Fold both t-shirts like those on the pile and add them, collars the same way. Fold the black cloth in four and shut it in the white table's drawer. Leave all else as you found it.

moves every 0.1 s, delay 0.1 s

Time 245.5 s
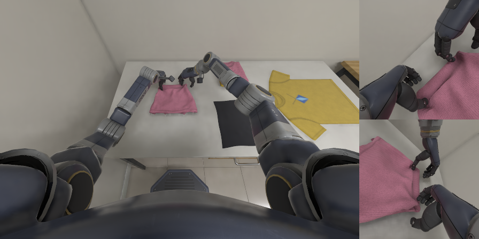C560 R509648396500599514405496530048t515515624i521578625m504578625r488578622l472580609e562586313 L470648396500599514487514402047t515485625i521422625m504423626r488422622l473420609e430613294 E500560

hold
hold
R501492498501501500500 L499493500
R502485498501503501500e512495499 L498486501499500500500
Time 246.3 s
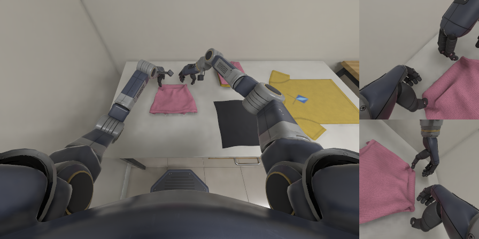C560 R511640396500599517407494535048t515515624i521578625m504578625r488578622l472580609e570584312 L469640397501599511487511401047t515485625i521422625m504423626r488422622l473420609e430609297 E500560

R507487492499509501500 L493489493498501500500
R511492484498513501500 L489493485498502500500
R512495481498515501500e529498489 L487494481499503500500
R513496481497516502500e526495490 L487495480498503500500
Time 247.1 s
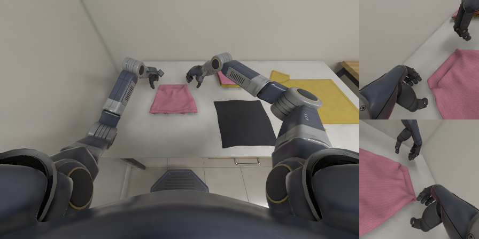C560 R520635384501599510427494568048t515515624i521578625m504578625r488578622l472580609e589582305 L460635385501600506481506402047t515485625i521422625m504423626r488422622l473420609e423613291 E500560

R513494482497516502500 L487496481498502501500
R513495482497515502500e514495491 L487496481497503501500
R513496482496515501500e512493492 L487495481497503500500e490501492
R512496482496516501500 L487495481498502500500e490502491
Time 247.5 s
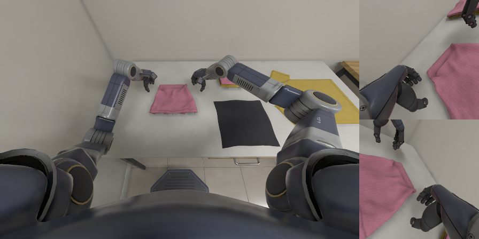C560 R526633377501600505445496583048t515515624i521578625m504578625r488578622l472580609e597580300 L454633377500600503478503403047t515485625i521422625m504423626r488422622l473420609e420616286 E500560

R512495482497516501500 L487496481498502500500
R512495483497514501500 L489496482498502500500
R508497489498509501500 L493497489
L498499496
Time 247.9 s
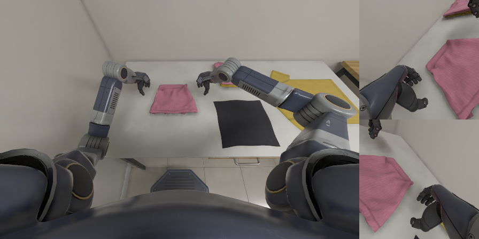C560 R531631370500600501465499593048t515515624i521578625m504578625r488578622l472580609e602579296 L449631369500600501475501403047t515485625i521422625m504423626r488422622l473420609e417618281 E500560

hold
hold
hold
hold
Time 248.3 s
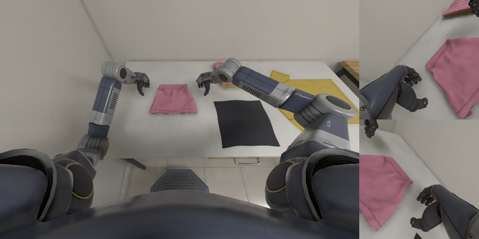C560 R531631369500600500466500594048t515515624i521578625m504578625r488578622l472580609e603579295 L449632369500600500475500403047t515485625i521422625m504423626r488422622l473420609e416618281 E500560

R494504489500502500500t500506500i500495500m500495500r500495500l500494500 L504503489500499500500t500494500i500508500m500506500r500505500l500505500
R488509480500505500500 L507508480500498501500i500510500
R486511476500506500500m500495500r500495500l500494500e496507501 L508511477500497501500i500505500m500506500r500505500l500505500
R486510477500505500500t500505500i500496500m500495500r500494500l500495500 L509511477500497500500t500495500i500504500m500505500r500505500l500505500
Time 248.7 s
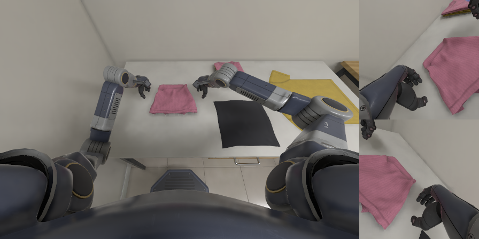C560 R528634364500600500470500595039t515520625i521574625m504574625r488574622l472575609e602581295 L451634364500600500477500403036t515480625i521430625m504428626r488426622l473424609e418621277 E500560

R486511477500505500500t500504500i500496500m500495500 L509511477500498500500t500497499m500501499r500504500
R485512477499505500500t500504500i500496500 L509511477499498500500t501487497i500508499m500504499r500503500l500503500
R486511478499505499500t501507499i500497500 L509511477499497500500t500496499i500501499m500502499
R487510479500505499500t500501500i500499500 L508511479500497500500t501490498i500504499m500504499
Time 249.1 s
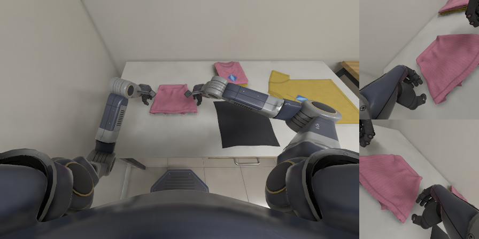C560 R521640353500600500479500598028t515526624i521569625m504568625r488569622l472571609e599586295 L455640353500600500482500402021t515470623i521435625m504432625r488431622l473429609e423628266 E500560

R492511486e494507502 L505510486t500505502i500496501m500499501
R497511494500501500500 L502510494i500497501
R500511498 L500511498
R500510498 L500511498
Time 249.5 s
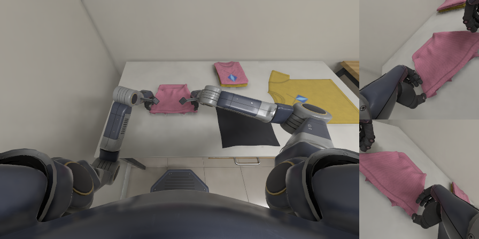C560 R519644350500600500482500598028t515525625i521568625m504568625r488569622l472571609e598589296 L457644350500600500483500402027t515474625i521432625m504432626r488431622l473429609e426631262 E500560

R500506498 L500506498
hold
hold
hold
hold
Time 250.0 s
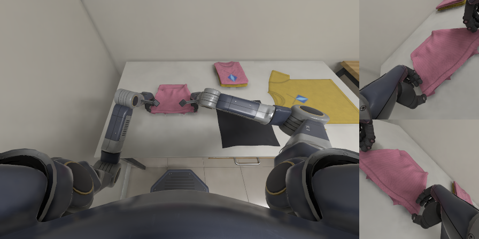C560 R519646349500600500482500598028t515525625i521568625m504568625r488569622l472571609e598590295 L457646349500600500483500402028t515475625i521432625m504432626r488431622l473429609e427632259 E500560

R500499500
hold
R500500500
R500500500
hold
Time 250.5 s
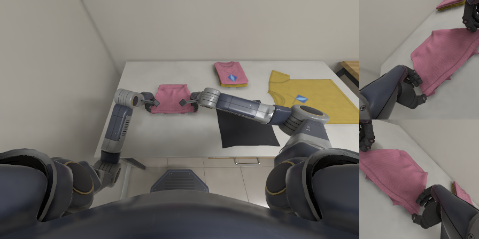C560 R519646350500600500482500598028t515525625i521568625m504568625r488569622l472571609e598590295 L457646349500600500483500402028t515475625i521432625m504432626r488431622l473429609e427632260 E500560

hold
R500503499 L500504500
R500507500 L500508500
R500509501 L500509500500499500500
R500508501 L500509500
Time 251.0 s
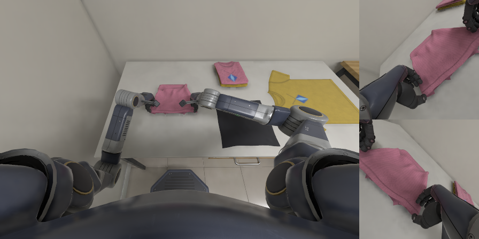C560 R519648350501600500482501598028t515525625i521568625m504568625r488569622l472571609e597591295 L457648349500600500483500402028t515475625i521432625m504432626r488431622l473429609e428632259 E500560

R499508500 L501509500
R500508500 L501508500
R500505500 L500505500
R500502499
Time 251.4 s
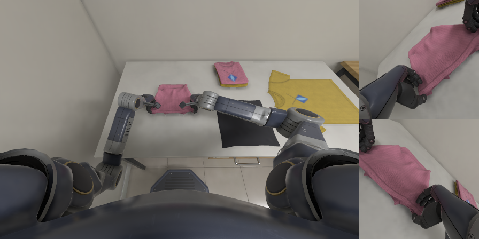C560 R519652351500600500482500598028t515525625i521568625m504568625r488569622l472571609e597593294 L457652350500600500483500401028t515475625i521432625m504432626r488431622l473429609e429633257 E500560

hold
hold
R500501499500501500500i500501501m500501501 L500502499
R500502499
L500503498i500498501
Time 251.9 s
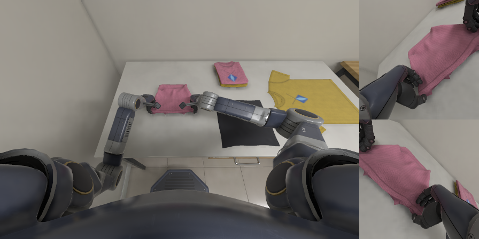C560 R519652351500600501482499598028t515525625i521568625m504568625r488569622l472571609e596594294 L457652350500600500483500401028t515475625i521433625m504432626r488431622l473429609e429633257 E500560

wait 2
R500503499
hold
Rm501501500 L500502499i500498501
Ri501502501
Li500497500
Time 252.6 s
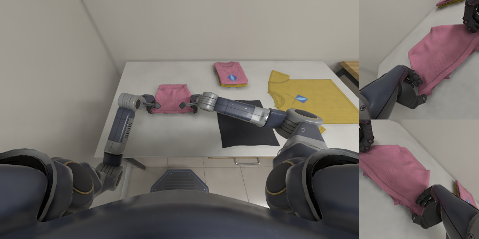C560 R519652351500600501483499598028t515525625i521567625m505568625r488569622l472571609e596594294 L457652350500600501483501401028t515475625i521433626m504432626r488431622l473429609e429633257 E500560

Rm500502500
Ri500503500
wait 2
Rm499501501
R500502500t500506500i500497501m499496501r500494500l501495500 L499502500t500493500i500503501m500506500r500505500l500505500
R500502501i500496500m500496500 L499502501
R500503501t500506500i500495500m500495500r500494500l500495500 L500503502t500493499i500504500m500506499r500505500l500505500
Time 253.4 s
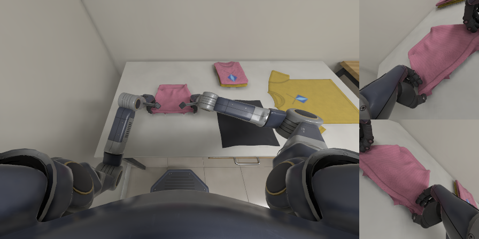C560 R519652352500600501483499598022t515529625i521565626m504566626r488564622l473567609e596594294 L457652351500600501483501401020t515470625i521434626m504436626r488435622l472433609e429633258 E500560

R500503501t500505500i500494500m500494500r500494500l500495500 L500503502t500494500i500506500m500506500r500505500l500505500
R500503501t500505500r500494500l500495500 L499502501t500495500i500505500m500505500r500505500l500505500
R500503501t500505500i500495500m500495500r500494500l500495500 L499502501t500496500i500504500m500505500r500505500l500505500
R500503501t500505500i500494500m500494500r500494500l500495500 L499503501t500494500i500506500m500506500r500505500l500505500
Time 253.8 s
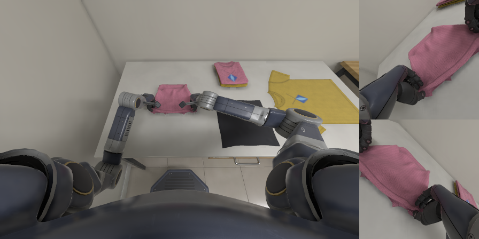C560 R519652353500600501482499598012t515534625i521560626m504560625r488558622l472562609e596594295 L457652352500600501483501401009t515465625i521440626m504442626r488440622l472438609e429632259 E500560

R500503501499500500500t500506500i500494500r500494500l500495500 L500503502t500494500m500505500r500505500l500505500
R501503501t500506500i500494500m500494500r500494499l500495500 L500503502t500494500i500505500m500506500r500505500l500505500
R501502501t500506500i500493500m500494500r500494499l500495500 L499503501t500492499i500506499m500506499r500505500l500505500
Rt500508499i500493499m500494500r500495500l500495500 L499503500i500506500m500506499r500505500l500506500
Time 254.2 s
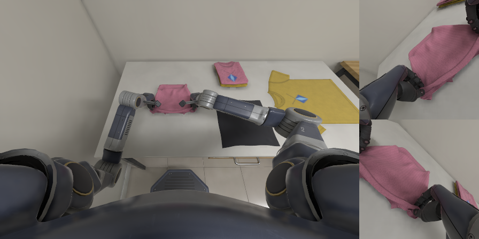C560 R519652354500600501482499598001t515538625i521555626m504554626r488551622l472556609e596594295 L457652353500600501483501401000t515461626i521445626m504447626r488446622l472444609e428632260 E500560

Ri500492498m500493499l500495500 L499503500t500494499m500506499r500505500l500506500
Rt501512496i499493498m500496498l500496500 Lt501483494i499508497m500505497r500505500
Rt502527490i498486495m501492496 Lt503468487i498515493m500509495
Rt504539482i497480491m501489494 Lt504457479i498519490m501512493
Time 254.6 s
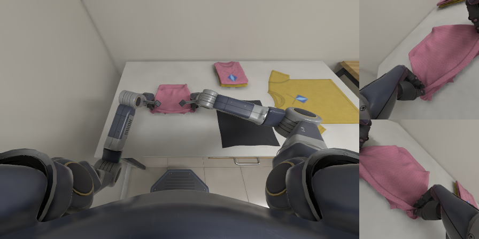C560 R519652354500600500482499598000t515538626i521552626m503552626r488547622l472550609e596594295 L457652353500600500483500401000t515461626i521449626m504451625r488453622l472451609e428632260 E500560

Rt505542479i498478489m501488493
Rm502489494
R500502499i497478490 Lt505461480
hold
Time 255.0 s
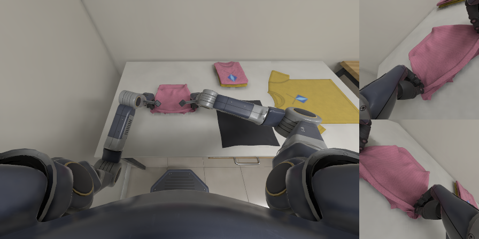C560 R519652354500600501482499598000t514543625i521552626m505551626r488547622l472549609e596594295 L457652353500600500483500401000t515457625i521446626m503451625r488453622l472451609e428632261 E500560

hold
hold
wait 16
R500495501 L499496501
R500488503 L499490503
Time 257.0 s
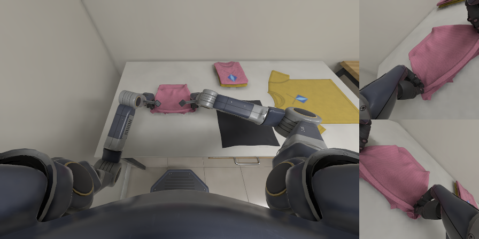C560 R519652354500600500482500598000t514543625i521550626m506551626r488547622l472549609e595594295 L457652353500600500483500401000t515457625i521446626m503452625r488453622l472451609e428632261 E500560

R500485504 L500485504
R500483503 L500483503
R501483503 L500482502
R501483504500499500500e500488506 L500483503
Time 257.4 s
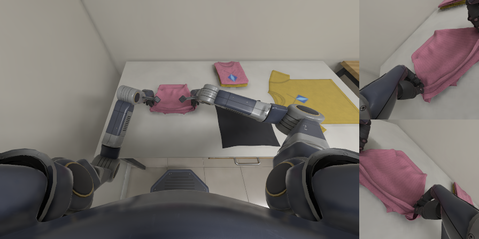C560 R519646355500600500482500598000t514543625i521550626m506552626r488547622l472549609e596591296 L457646354500600500483500401000t515456625i521445626m503451625r488453622l472451609e426630264 E500560

R500482506e499487507 L500482507
R500480509e498488507 L500481510
R500480511e497489507 L499480510
R500480511e497489507 L499480510
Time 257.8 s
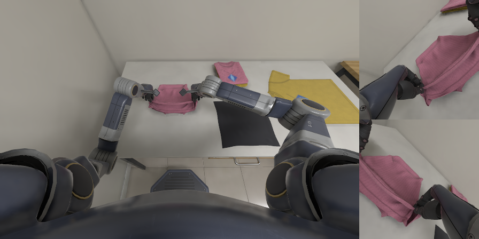C560 R519637359500600500481500598000t514543625i521550626m506552626r488547622l472549609e596585299 L457638358500600500484500401000t515456625i521445626m503451625r488453622l472451609e422625273 E500560

R500479510e497488507 L500479510
R500480510 L500480510
R501480511 L500480510
R501481510 L499481510
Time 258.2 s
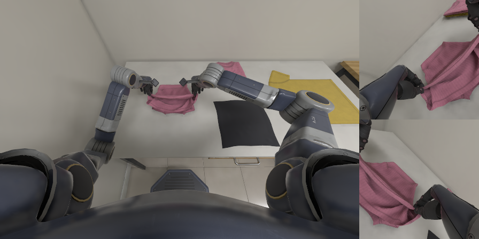C560 R519630364500600500482500598000t514543625i521550626m506552626r488547622l472549609e595581301 L457630363500600500483500401000t515456625i521445626m503451625r488453622l472451609e421621280 E500560

R500488505 L500488506
hold
hold
hold
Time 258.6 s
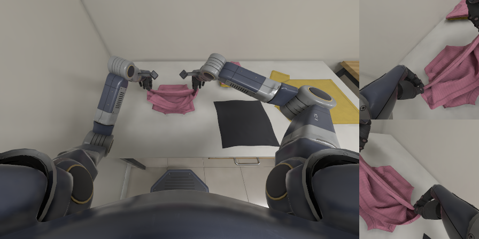C560 R519625366500600500482500598000t514543625i521550626m506552626r488547622l472549609e594578303 L457625365500600500483500401000t515456625i521445626m503451625r488453622l472451609e420618284 E500560

L500499499
hold
R500500499
hold
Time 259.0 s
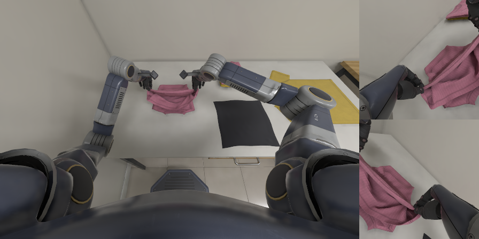C560 R519625366500600500482500598000t514543625i521550626m506552626r488547622l472549609e594578303 L457625366500600500483500401000t515456625i521445626m503451625r488453622l472451609e420618284 E500560

R500500499
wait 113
R500485496502499500500 L500485497502501500500
R500470494504498501500e506487499 L500470495504503499500
R500464493505498501500e507483499 L500463493504503499500
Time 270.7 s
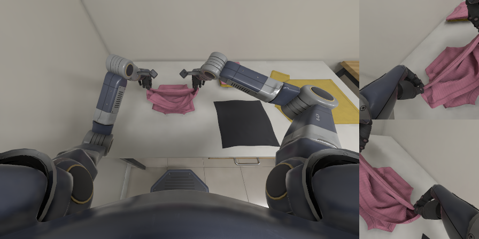C560 R519621366500600502480498598000t514543625i521550626m506552626r488547622l472549609e594578302 L457621365500600502482502402000t515456625i521445626m503451625r488453622l472451609e420617284 E500560

R500464493505498501500e506485499 L500464493504503499500
R500464493504497501500e505485499 L501465494504503499500
R499465494504497501500 L501465494504503499500
R499465494504497501500 L501464494505503499500i498524490
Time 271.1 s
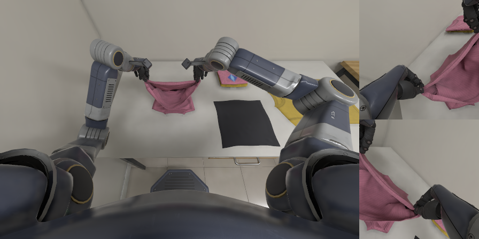C560 R519603363498599510476490597000t514543625i521550626m506552626r488547622l472549609e598569302 L457603363502600509477509403000t515456625i521445627m503452625r488453622l472451609e417611291 E500560

R500466493504497501500 L500465494505503499500e494483511
R500466492505498501500 L500466493504503499500e493483511
R500467492505498502500 L500467492504502498500t504463481m502511495
R500468491505498502500 L500468492505502498500i496524489m502510495
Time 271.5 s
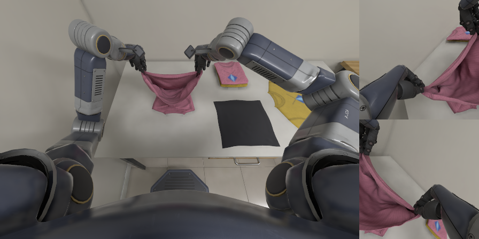C560 R519590361496599516473484595000t514543625i521550626m506551626r488547622l472549609e599565301 L457590361504599515474515405000t516455625i523446627m503453625r488453622l472451609e415605294 E500560

R501468492504498502500e505487497 L500468492505503498500
R500467492504497502500 L500468491504503498500
R500467491505497502500 L500467491505502498500
R501468491505498501500 L500468492505502498500
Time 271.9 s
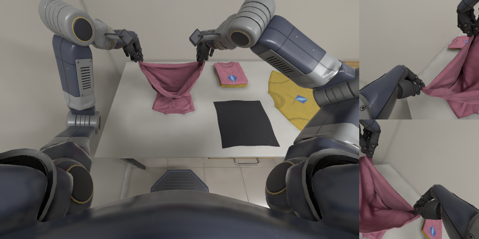C560 R519576358492597522470476593000t514543625i521550626m506552626r488547622l472549609e601560299 L457576358508597522471523407000t513446622i523444627m503456624r488453622l472451609e414600298 E500560

R501468492505498501500e502487497 L500468492504502498500
R500468492505498502500e502486496 L500467491504502499500e493478509
R500467491504498502500e502488497 L500467491505502499500e484473504
R500467491504498502500e501489498 L499467492505502498500e478471499
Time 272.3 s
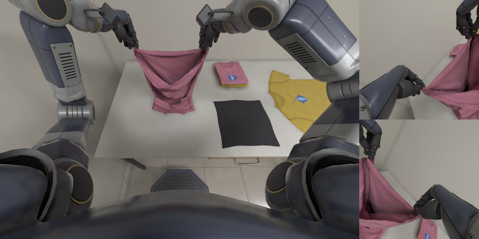C560 R519562355489595529468469590000t514543625i521550626m506552626r488547622l472549609e603554298 L457561355510595529469531410000t513446622i523444627m503456624r488453622l472451609e412591302 E500560

R500468491505498502500e501490497 L499468492505502498500e484474500
R500468492505497502500e500490497 L500468491505502498500e489476501
R501468492505497502500e499491499 L500468491504503498500e487475499
R501467491505498502500e494498506 L500467492504503498500e489474499
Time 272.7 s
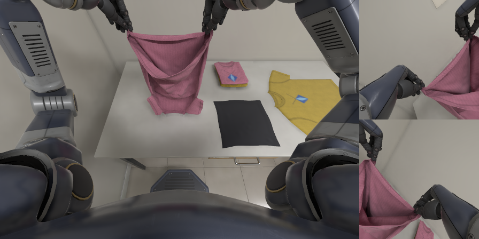C560 R519547352485592535466462586000t514543625i521550626m506552626r488547622l472549609e603549297 L457547352514593535467538414000t513446622i523444627m503456624r488453622l472451609e405578303 E500560

R500467491505498502500e492500508 L500467492505502498500e497479502
R500468492505498501500e492498507 L500468492505502498500e501482504
R500468492505498501500e490499509 L500468491505502498500
R500468491504498502500e490497508 L500468491505502498500
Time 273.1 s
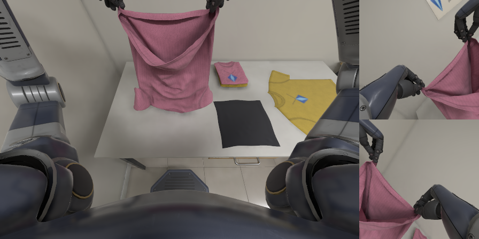C560 R519533349482589542464455582000t514543625i521550626m506552626r488547622l472549609e600547299 L458533349518590541465545418000t513445622i523444627m503456624r488453622l472451609e402568303 E500560

R500470491504498502500e491494506 L500470492505502498500
R501482494e494499505 L500482494
R501494498501499500500 L500494497
hold
